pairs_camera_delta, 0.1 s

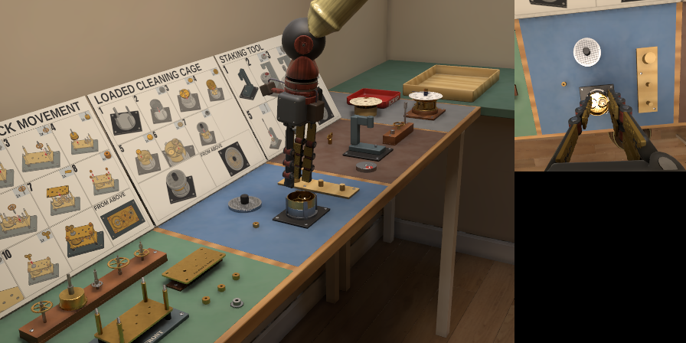R 79 5 1277, -3 91 42, 59 -33 74, 34. Base. Camera 562, -5 -93 -37

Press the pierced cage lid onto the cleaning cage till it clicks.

position x=-23 y=-2 z=+8 rotation rx=+6.0 ry=-3.2 rz=+7.3 grip=+1
